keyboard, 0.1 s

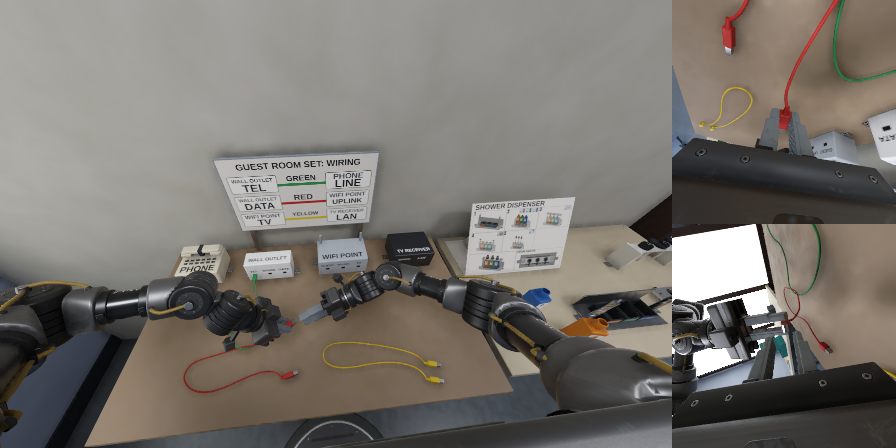R -89 655 275, -90 28 -34, 26 96 10, 26. L -146 670 260, 46 87 19, -42 2 91, 14. Base. Camera 1621, 0 70 72, 100 0 0

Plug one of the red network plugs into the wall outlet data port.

R> d1 L> a4 f6 w16 k3 q8 j2 x14
